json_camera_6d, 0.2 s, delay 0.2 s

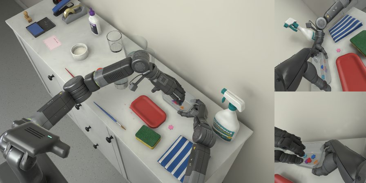R 225 68 1266, -54 -19 82, 74 -58 35, 49, tips 15 2 124, 16 87 125, 6 45 63, -10 43 56, -22 42 50. L 129 24 1213, 17 46 87, -85 -38 37, 96, tips 15 21 118, 21 -112 121, 4 -112 122, -12 -112 119, -28 -108 99. Camera 1966, -7 -58 -81
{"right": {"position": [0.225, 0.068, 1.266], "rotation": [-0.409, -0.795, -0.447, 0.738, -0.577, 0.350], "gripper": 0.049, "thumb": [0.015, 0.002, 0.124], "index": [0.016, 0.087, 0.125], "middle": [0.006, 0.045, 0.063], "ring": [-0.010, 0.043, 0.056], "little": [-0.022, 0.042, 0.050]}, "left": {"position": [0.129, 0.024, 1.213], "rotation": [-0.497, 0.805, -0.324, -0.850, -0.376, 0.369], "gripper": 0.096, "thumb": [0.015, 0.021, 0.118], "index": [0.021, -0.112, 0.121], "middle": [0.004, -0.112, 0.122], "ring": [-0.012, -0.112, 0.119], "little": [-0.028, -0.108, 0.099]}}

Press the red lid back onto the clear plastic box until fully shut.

{"right": {"position": [0.226, 0.070, 1.269], "rotation": [-0.409, -0.798, -0.443, 0.739, -0.574, 0.352], "gripper": 0.034, "thumb": [0.015, 0.025, 0.124], "index": [0.017, 0.065, 0.124], "middle": [0.007, 0.044, 0.063], "ring": [-0.010, 0.043, 0.056], "little": [-0.021, 0.041, 0.051]}, "left": {"position": [0.109, 0.031, 1.211], "rotation": [-0.250, 0.849, -0.465, -0.957, -0.143, 0.253], "gripper": 0.096, "thumb": [0.015, 0.018, 0.120], "index": [0.021, -0.106, 0.124], "middle": [0.004, -0.107, 0.124], "ring": [-0.012, -0.110, 0.120], "little": [-0.028, -0.107, 0.100]}}
